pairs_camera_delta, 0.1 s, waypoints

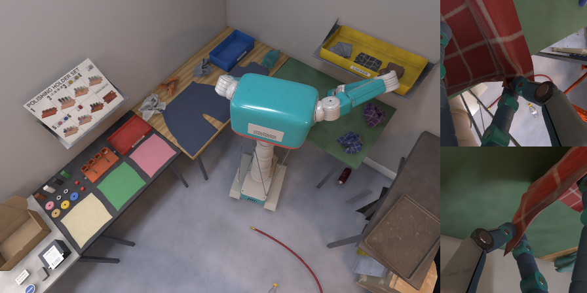R 757 -346 1707, -1 -2 100, -75 -66 -2, 0, tips 0 -6 125, 75 0 122, 0 5 128, -75 0 122. L 592 -167 1634, 53 64 56, 81 -18 -56, 0, tips 0 7 125, 75 0 122, 0 -2 126, -83 0 119. Base. Camera 2350, -8 -45 -89

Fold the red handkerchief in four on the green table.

R: position x=-20 y=-11 z=+8 rotation rx=+0.0 ry=+0.2 rz=+0.0 thumb thumb_x=+0 thumb_y=+16 thumb_z=-9 index index_x=+1 index_y=+0 index_z=+0 middle middle_x=+0 middle_y=-25 middle_z=-14 ring ring_x=-1 ring_y=+0 ring_z=+0 | L: position x=-11 y=-8 z=+6 thumb thumb_x=+0 thumb_y=-17 thumb_z=-10 index index_x=+0 index_y=+0 index_z=+0 middle middle_x=+0 middle_y=+23 middle_z=-13 ring ring_x=-2 ring_y=+0 ring_z=-2 | base forward=+0 left=+0 turn_left=+0.0
